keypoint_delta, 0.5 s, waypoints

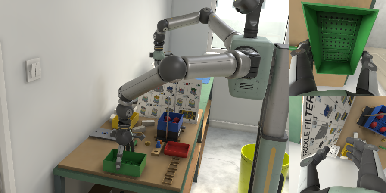R 102 409 1888, 1 100 0, 18 0 -98, 44, tips 0 -32 145, 23 30 147, 0 30 147, -23 30 147. L -70 669 1205, 0 100 0, -25 -1 -97, 126, tips 0 75 145, 23 -74 147, 0 -74 147, -23 -74 147. Base. Camera 739, 1 29 96, 100 -4 0

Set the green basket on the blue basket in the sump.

R500500500499500505500500496t500500500i500500500m500500500r500501500 L500500500506501524494500477t500486502i500509501m500509501r500508501 B500500500
